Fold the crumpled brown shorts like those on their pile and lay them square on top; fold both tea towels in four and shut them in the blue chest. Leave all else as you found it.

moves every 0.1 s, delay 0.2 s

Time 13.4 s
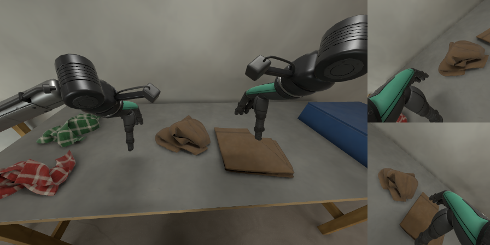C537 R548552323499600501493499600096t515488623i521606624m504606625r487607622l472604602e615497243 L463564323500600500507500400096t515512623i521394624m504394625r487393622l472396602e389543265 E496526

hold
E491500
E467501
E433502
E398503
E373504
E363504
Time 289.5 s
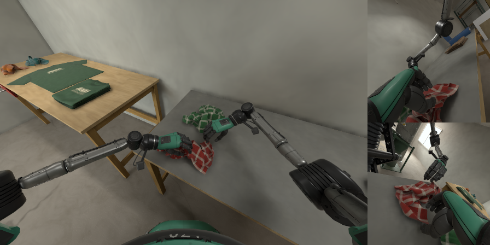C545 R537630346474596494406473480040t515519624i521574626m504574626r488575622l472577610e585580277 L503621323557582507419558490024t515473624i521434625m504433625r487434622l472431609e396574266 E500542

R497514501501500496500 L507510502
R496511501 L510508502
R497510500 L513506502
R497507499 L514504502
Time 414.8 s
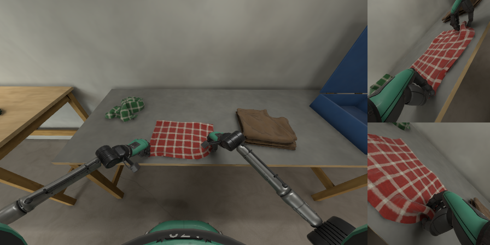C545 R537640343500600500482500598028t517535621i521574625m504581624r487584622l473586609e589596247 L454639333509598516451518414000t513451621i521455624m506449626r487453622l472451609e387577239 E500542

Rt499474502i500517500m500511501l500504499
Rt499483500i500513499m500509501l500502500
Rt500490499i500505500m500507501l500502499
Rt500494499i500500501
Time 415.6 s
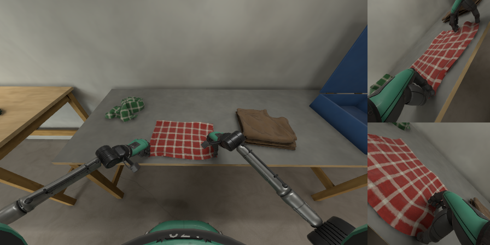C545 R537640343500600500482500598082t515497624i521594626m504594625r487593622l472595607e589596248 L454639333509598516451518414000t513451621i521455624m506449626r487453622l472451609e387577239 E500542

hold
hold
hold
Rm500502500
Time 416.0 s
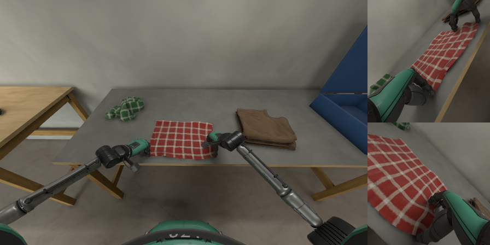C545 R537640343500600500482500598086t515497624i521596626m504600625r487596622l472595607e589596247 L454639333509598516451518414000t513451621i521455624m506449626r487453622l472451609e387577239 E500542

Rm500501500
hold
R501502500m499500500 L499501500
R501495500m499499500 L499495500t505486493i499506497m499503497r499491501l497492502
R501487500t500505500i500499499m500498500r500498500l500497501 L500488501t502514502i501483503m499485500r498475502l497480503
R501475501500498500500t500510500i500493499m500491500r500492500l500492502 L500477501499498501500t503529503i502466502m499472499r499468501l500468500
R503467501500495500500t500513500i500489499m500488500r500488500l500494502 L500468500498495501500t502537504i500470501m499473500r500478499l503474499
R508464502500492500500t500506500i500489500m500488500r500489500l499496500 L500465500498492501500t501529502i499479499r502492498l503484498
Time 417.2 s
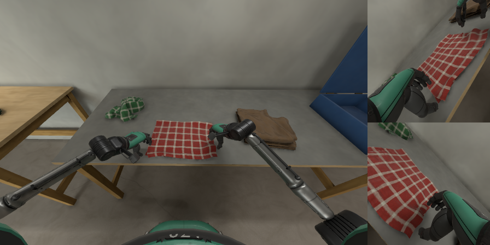C545 R541623344500600500472500596060t515509624i521583625m504586625r487584622l473583611e596590251 L453622332506599513461514409054t515488624i521420625m504419625r488420622l472416609e385574240 E500542

R514485504500495500500t500503500i500498500m500499500l500502498 L498484499498495501500
R508492502t500494500i500504500m500499500l500501499 L499491499
R503497501
L500500500500500500500
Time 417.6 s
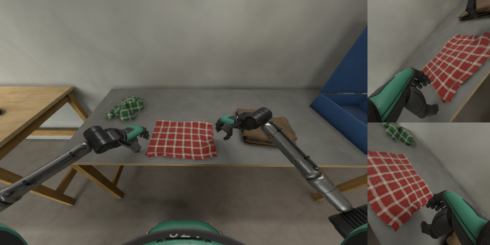C545 R548615346500600500463500593043t515521623i521577625m504582625r487583622l473585609e600586253 L452614332503599510470511405056t515489624i521418625m504417625r487417621l473415609e384573242 E500542

hold
hold
B500496504
B499490512
B499482522
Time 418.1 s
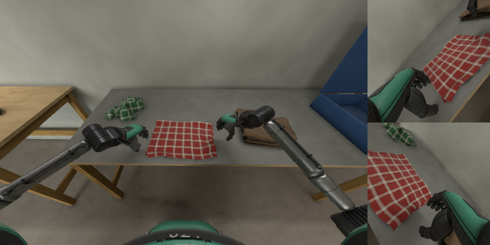C545 R549614346500600500463500593055t515512624i521582625m504582625r487583622l473585609e601586253 L452614332503599510470511405056t515489624i521418625m504417625r487417621l473415609e385574242 E500542

B499474530
B499467538
B499460546
B499455553
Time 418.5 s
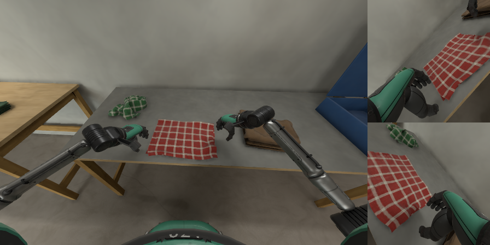C545 R549614346500600500463500593055t515512624i521582625m504582625r487583622l473585609e602586254 L453614332504599510470511405056t515489624i521418625m504417625r487417621l473415609e387574240 E500542

B500449558
B500446563
B500442568
B500440571
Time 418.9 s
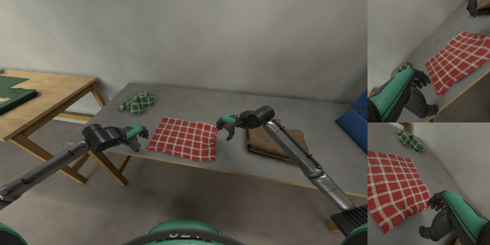C545 R549614346500600500463500593055t515512624i521582625m504582625r487583622l473585609e603586255 L453614332504599510470511405056t515489624i521418625m504417625r487417621l473415609e388574239 E500542

B500438572
B500438572
B500439571
B500441570
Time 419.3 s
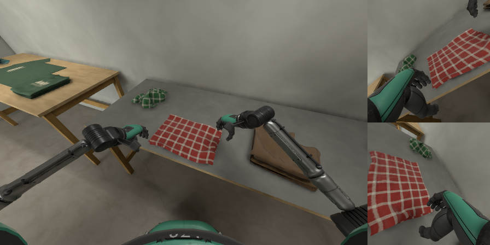C545 R549614346500600500463500593055t515512624i521582625m504582625r487583622l473585609e603586256 L452614332503599510470511405056t515489624i521418625m504417625r487417621l473415609e387574239 E500542

B500443567
B500447562
B500451556
B500457550
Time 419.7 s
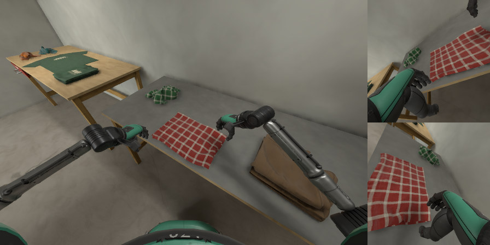C545 R548614346500600500463500593055t515512624i521582625m504582625r487583622l473585609e602586255 L452614332503599510470511405056t515489624i521418625m504417625r487417621l473415609e387574239 E500542

B499463544
B499470536
B499477527
B499484518
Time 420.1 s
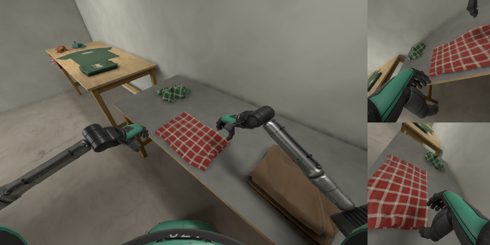C545 R548614346500600500463500593055t515512624i521582625m504582625r487583622l473585609e601586254 L452614332503599510470511405056t515489624i521418625m504417625r487417621l473415609e385574240 E500542

B499492509
hold
hold
hold
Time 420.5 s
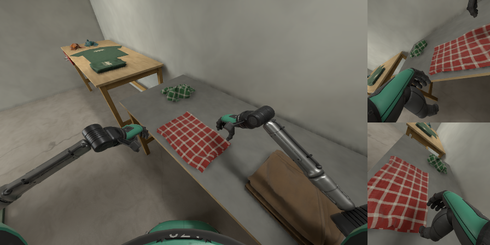C545 R548614346500600500463500593055t515512624i521582625m504582625r487583622l473585609e600586253 L452614332503599510470511405056t515489624i521418625m504417625r487417621l473415609e384574242 E500542

hold
hold
hold
hold
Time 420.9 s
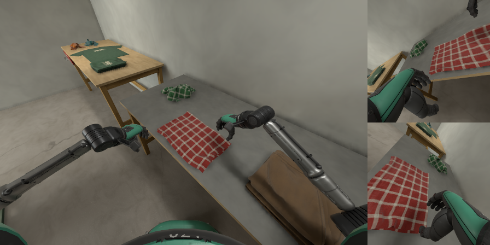C545 R549614346500600500463500593055t515512624i521582625m504582625r487583622l473585609e600586253 L453614332503599510470511405056t515489624i521418625m504417625r487417621l473415609e385574242 E500542

hold
R498500504500499500500 L507500502500497499500
R497500510500498501500 L515500503500493499500
R495500516499498502500 L525500506499488498500
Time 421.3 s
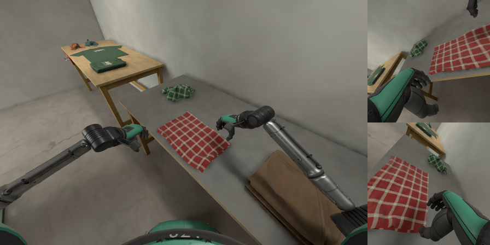C545 R549614346500600500463500593055t515512624i521582625m504582625r487583622l473585609e600586253 L453614332503599510470511405056t515489624i521418625m504417625r487417621l473415609e385575242 E500542

R493501519499497503500 L530500508499484498500
R491501521499496503500 L533502509499482497500
R490501521500496503500 L532502509499482497500
R490501520500497503500 L531502509499483497500
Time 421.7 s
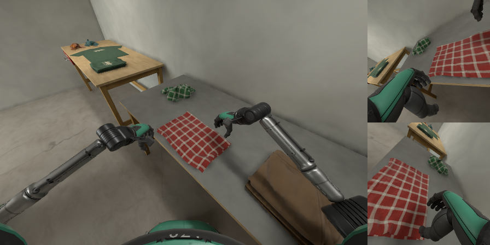C545 R546615353497600499459500591055t515512624i521582625m504582625r487583622l473585609e596586260 L463614334505599510488510401056t515489624i521418625m504417625r487417621l473415609e398587249 E500542

R490503518500497503500 L530502509499483497500
R489503518500496503500 L528504509499483497500
R489504517500496503500 L527504510499482497500
R488504517500496503500 L525505511499482498500
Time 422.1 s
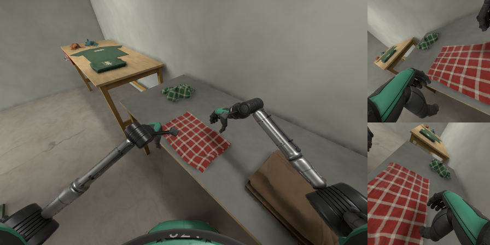C545 R542616361493600498455499589055t515512624i521582625m504582625r487583622l473585609e591586266 L476615338507599509512508401056t515489624i521418625m504417625r487417621l473415609e415595256 E500542

R488505516499496503500 L524505511499483497500
R488505516499497503500 L523506511500483497500
R488505515500496503500 L521507511500483497500
R487507515500494503500 L520508512500485498500
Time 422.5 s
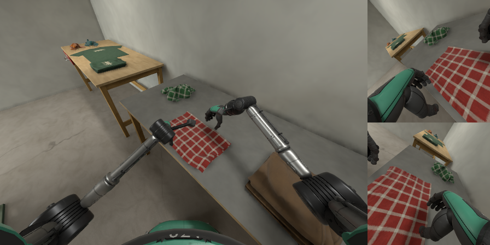C545 R537617367489599496449498586055t515512624i521582625m504582625r487583622l473585609e585585273 L486617343509599509537505407056t515489624i521418625m504417625r487417621l473415609e431598261 E500542

R486511514499491502500 L519511512499487498500e527497512
R485519513499487502500 L517519513500489497500
R485525513499485502500 L515525512501491497500
R487524510499487501500 L512525510501494498500
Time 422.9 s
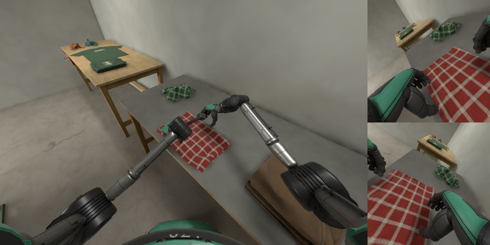C545 R531621373486599493441497581055t515512624i521582625m504582625r487583622l473585609e578582279 L494621348510599511555503417056t515489624i521418625m504417625r487417621l473415609e442597266 E500542

R490519506499490501500 L509519507501496499500
R495511502500494500500 L504510503
R498504501500498500500 L501503501
hold
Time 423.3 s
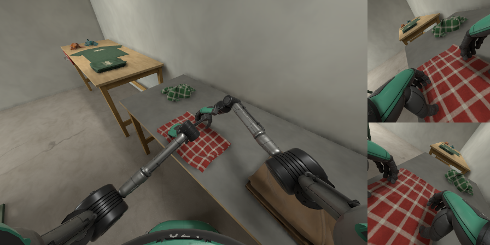C545 R526630377486598489428497569055t515512624i521582625m504582625r487583622l473585609e570578285 L499630351512599512562503422056t515489624i521418625m504417625r487417621l473415609e448597266 E500542

hold
R500506499 L500506499
R500513499501500501500 L500513499
R500517499 L500518499
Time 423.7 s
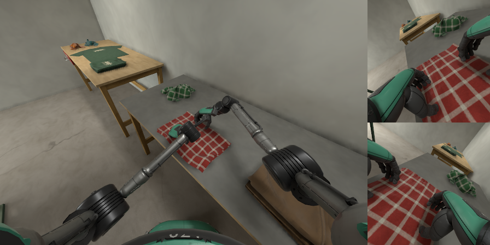C545 R526631377486598489428497569055t515512624i521582625m504582625r487583622l473585609e570578286 L499631352512598513562503422056t515489624i521418625m504417625r487417621l473415609e448597266 E500542

R500516499501500501500 L500516500
R500512499 L501512500
R500508499 L500508500
R500505500 L500505499
